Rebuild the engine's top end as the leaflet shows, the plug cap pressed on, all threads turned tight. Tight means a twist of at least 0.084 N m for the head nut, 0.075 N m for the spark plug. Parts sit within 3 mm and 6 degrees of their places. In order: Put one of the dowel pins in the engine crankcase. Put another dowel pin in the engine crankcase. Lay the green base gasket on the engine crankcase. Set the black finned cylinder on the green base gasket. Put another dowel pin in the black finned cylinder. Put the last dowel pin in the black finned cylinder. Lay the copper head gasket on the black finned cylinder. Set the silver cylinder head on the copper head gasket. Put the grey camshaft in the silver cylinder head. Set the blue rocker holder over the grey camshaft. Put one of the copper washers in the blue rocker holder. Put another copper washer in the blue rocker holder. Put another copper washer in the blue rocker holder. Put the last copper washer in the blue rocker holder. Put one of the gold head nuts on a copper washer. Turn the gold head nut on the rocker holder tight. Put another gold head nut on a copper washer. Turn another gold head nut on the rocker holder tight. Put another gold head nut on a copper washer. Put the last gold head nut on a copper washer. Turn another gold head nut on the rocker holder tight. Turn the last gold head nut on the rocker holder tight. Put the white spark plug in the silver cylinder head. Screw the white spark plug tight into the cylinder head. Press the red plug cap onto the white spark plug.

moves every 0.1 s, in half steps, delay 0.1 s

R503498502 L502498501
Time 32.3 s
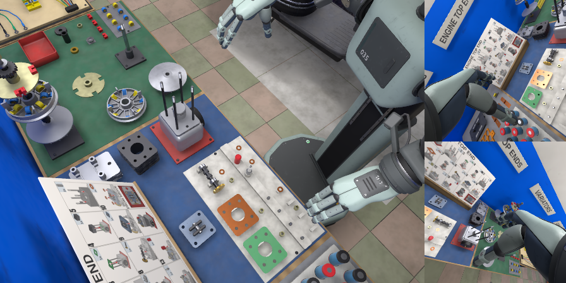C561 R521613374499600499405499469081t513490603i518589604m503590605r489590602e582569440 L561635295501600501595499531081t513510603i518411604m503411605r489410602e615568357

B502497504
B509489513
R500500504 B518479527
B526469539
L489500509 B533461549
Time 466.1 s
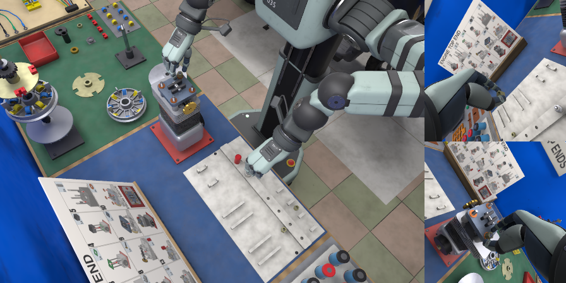C561 R483657388499600499435499424012t513523604i512557606m505537563r492534556e490563458 L532670325500600500581500558003t513472604i513451605m505462552r492464547e615598328

Ri500493500
Rt500505500i500492500
Rt500504500i500492499
Rt500506498i501491497m500500499
Rt501517494i503481491m500500497r500500498
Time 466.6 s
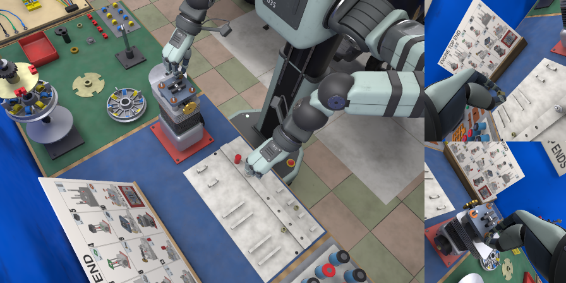C561 R483657388499600499435499424004t513527605i513550607m505537563r492534556e490563458 L532670325500600500581500558003t513472604i513451605m505462552r492464547e615598328

Rt503527487i506472484
Rt503529486i506470483m500500497r500500497
Rt503529486i507470483m500500497
Rr500500498
Rm500500497r500500498
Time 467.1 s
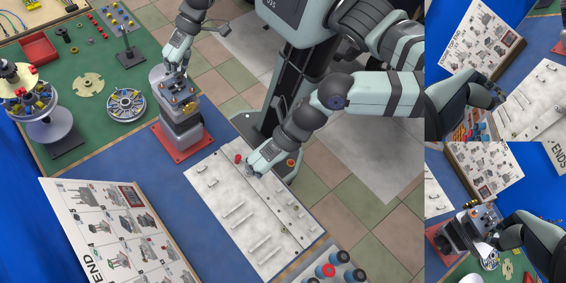C561 R483657388499600499435499424001t514529604i513548606m505537558r492534552e490563458 L532670325500600500581500558003t513472604i513451605m505462552r492464547e615598328

R503498504500502500500r500500498
R503498504500512500500
R501496503500522500500t502528486m500500498r500500498e514500478
R501496503500534500500
R501498503500540500500
R501498503500528500500m500500498r500501498
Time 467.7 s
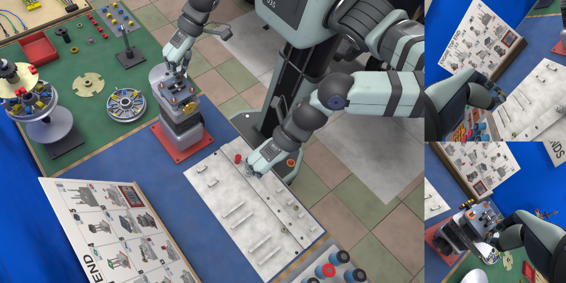C561 R483657388499600499424499435001t513529604i513548606m505537555r492534549e494562453 L532670325500600500581500558003t513472604i513451605m505462552r492464547e615598328

hold
hold
Lt500490497
Rt507529486r500501499
R500496504499516502500
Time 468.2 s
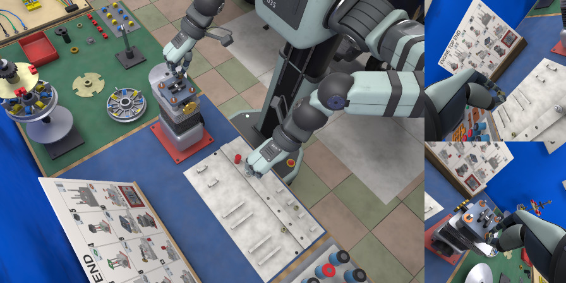C561 R483657388500600499417499445001t511529604i513548606m505537553r492535548e497562450 L532670325500600500581500558003t513471604i513451605m505462552r492464547e615598328

R500496504500546500500
R502498505500550500500
R502498505499528502500
Rt510529486r500501500
hold
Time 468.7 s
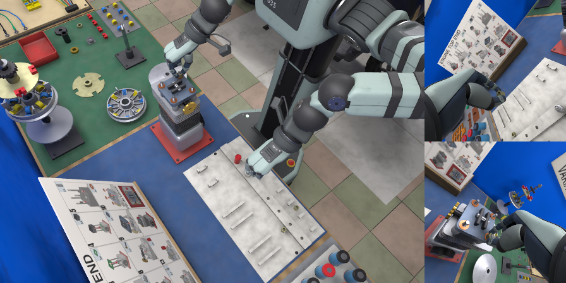C561 R483657387499600499405499469000t507529604i513547605m505537553r492536547e502563443 L532670324500600500581500558003t513471604i513451605m505462552r492464547e615598328

hold
Rt511529486i506471484
R501498507
R500498509t512529485
hold
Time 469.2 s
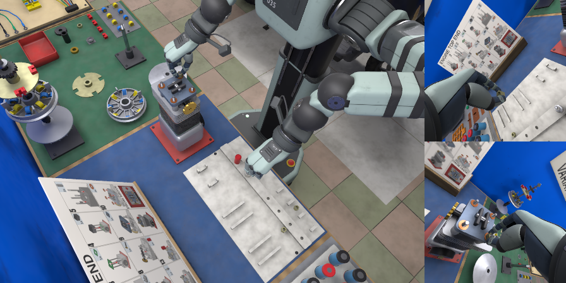C561 R483657388499600499405498469001t508529604i514547606m505537553r492536547e502563443 L532670325500600500581500558003t513471604i513451605m505462552r492464547e615598328

hold
R500498509501504498500
R500498509501506498500
R500498509
Rt513529485
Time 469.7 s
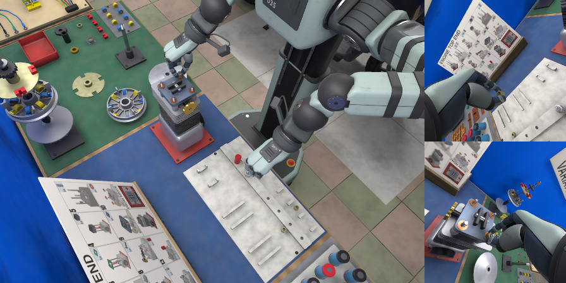C561 R483657388500600499404499472001t509529604i514547606m505537553r492536547e502563443 L532670325500600500581500558003t513471604i513451605m505462552r492464547e615598328

R500498509502500501500
hold
hold
R501498507500512500500
R501498507500524500500
R503498508500528500500
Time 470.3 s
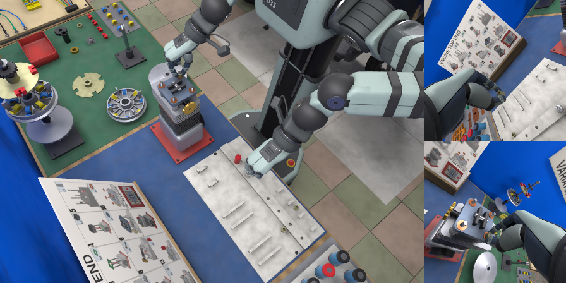C561 R483657388499600499403499475001t511529604i514547606m505537553r492536547e503563442 L532670325500600500581500558003t513471604i513451605m505462552r492464547e615598328

R503498508500526500500
R503498508501518498500
Rt515530485
hold
hold
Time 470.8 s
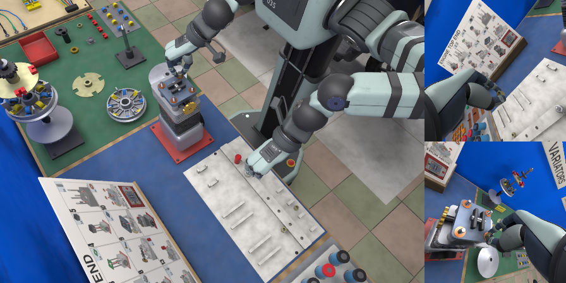C561 R483657388499600499400499492001t509529604i515547606m505537553r492536547e506565439 L532670325500600500581500558003t513471604i513451605m505462552r492464547e615598328

R503498508502512501500
R503498508502524501500t516530484
R503498506500528500500
R503496495498526499500i506475486
R497496487497516501500t501525487i505479487
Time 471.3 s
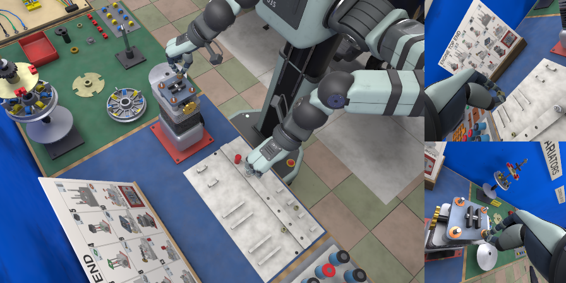C561 R484657391499600500400499506000t516533603i515538603m505537553r492536547e508566436 L532669326500600500582500558003t513471604i513451605m505462552r492464547e615598328

Ri504483489
hold
Rt496525487i504483488
R488500501t496522489i503485490
R493500505t495514494i502494496m500500502r500499502
